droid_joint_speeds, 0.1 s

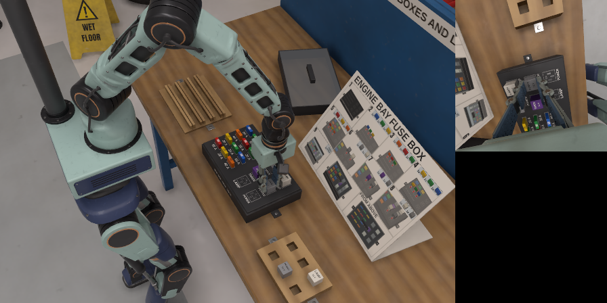R joints 56 34 24 119 -25 32 -106, 366 -246 82, 0 1 -100, -100 -1 0, 27. Torso joints 427. Base. Camera -72 -873 1156, 28 56 -78, 89 -45 -1

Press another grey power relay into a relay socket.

[0.00, 0.00, 0.00, 0.00, 0.00, 0.00, 0.00, 0.99, 0.000, 0.000, 0.000, 0.00]
